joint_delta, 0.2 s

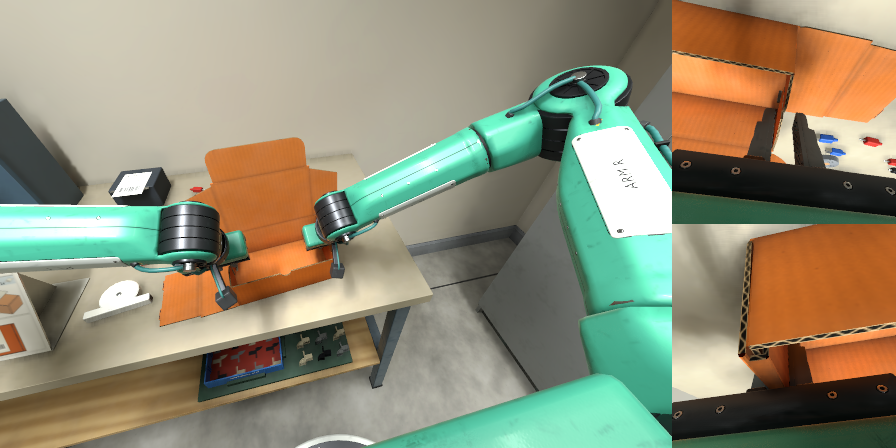R joints 106 29 -123 116 -122 59 -86, 590 -97 27, 50 5 -87, -10 99 0, 9. L joints 101 37 -106 127 -118 81 -80, 528 121 85, 47 4 -88, -11 99 -1, 20. Torso joints 483. Base. Camera 135 -20 529, 71 -17 -69, -23 -97 0

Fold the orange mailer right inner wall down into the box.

R498508497493496499501495 L512536522468601478407500 B500500500
